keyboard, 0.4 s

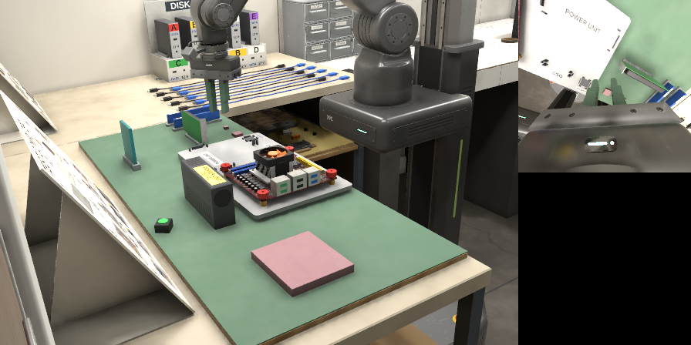R -117 371 1226, 0 100 0, -89 0 46, 22. Base. Camera 483, -2 41 91, 100 6 0

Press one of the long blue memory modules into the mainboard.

> a34 f6 w71 e16
